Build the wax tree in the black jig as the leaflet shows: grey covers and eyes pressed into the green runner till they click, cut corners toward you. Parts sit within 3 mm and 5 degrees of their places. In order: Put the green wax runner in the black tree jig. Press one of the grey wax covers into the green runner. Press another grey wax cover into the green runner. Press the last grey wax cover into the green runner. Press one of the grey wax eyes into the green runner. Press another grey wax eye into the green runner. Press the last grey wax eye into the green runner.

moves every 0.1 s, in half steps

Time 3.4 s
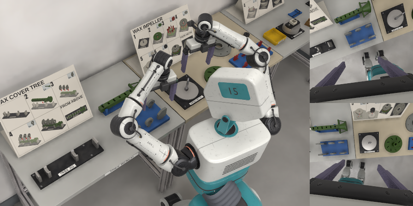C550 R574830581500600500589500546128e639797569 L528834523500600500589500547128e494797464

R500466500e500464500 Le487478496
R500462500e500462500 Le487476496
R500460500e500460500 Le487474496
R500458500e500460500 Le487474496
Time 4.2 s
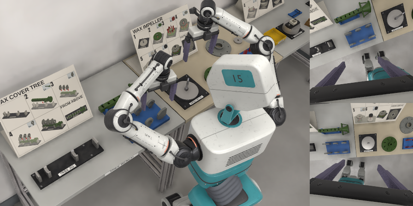C550 R574811581500600500589500546128e639780568 L528834523500600500589500547128e489786462

R500458500e498460500 Le490474497
R500462500e500460500 Le490472499
R500464500e502460502 Le490472499
R500466500e503460504 Le490472499
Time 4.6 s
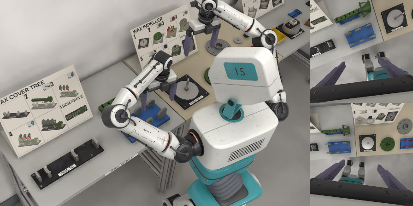C550 R574802581500600500589500546128e639771568 L528834523500600500589500546128e487780462

R500470500e503466504 Le492474499
R500474500e502472502 Le494480501
R500478500e500478500 L500498500e496486501
R500484500e500484500 Le496488501
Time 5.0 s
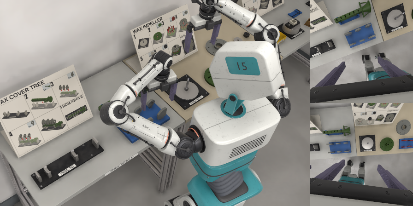C550 R573797581500600500589500546128e639765569 L528834523500600500589500546128e486776462

R500488500e500488500
R500492500
hold
hold
hold
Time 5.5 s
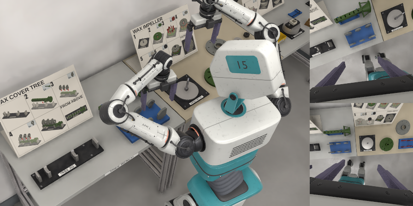C550 R573796581500600500589500546128e639763569 L528834523500600500589500547128e485775462

R520500509e520494501 L492508513500508500496
R540500523e542488500 L482518529500516500488
R561500534e560482495 L474528544500526500500
R570500538e567480490 L468536555500532500488
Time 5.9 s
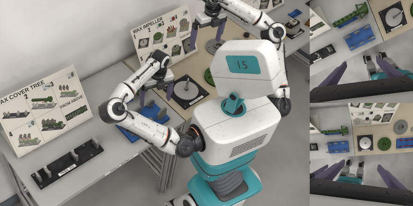C550 R581796585500600500589500546128e647761569 L525837529500600500593500536116e484777466

R561498532e556488494 L462542560500536500500
R542498522 L461542564502538502492
R522500511 L461542564502538502500
L461544564502536502492
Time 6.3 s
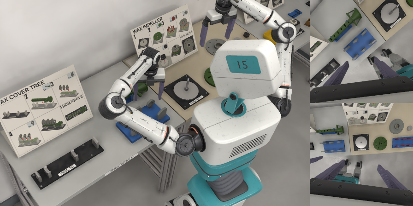C550 R591796590500600500589500546128e656760568 L518845541501600499599500512100e483781476

L461544564502536500500e500520542
L461542564502538500491e504518544
R500500500 L461542564502538502500
L461542564502538502492
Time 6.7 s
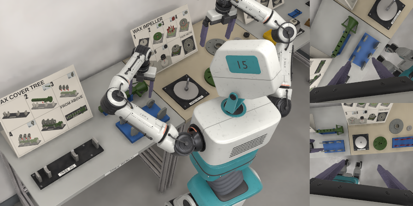C550 R591796590500600500589500546128e656760568 L508856556501600499598499481083e483787486

L461542564502538502500
L461542564502538502492
L461542564502538502500
L461542564502538502491e520526552
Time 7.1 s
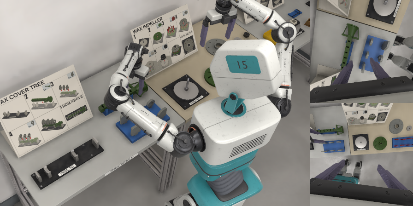C550 R591796590500600500589500546128e656760568 L500866570500600499588499453067e486794497

L461542566502536502500e524528553
L461544564502536502494e526536555
L464552560502534500500e528544555
L469558553502530502500e530544550
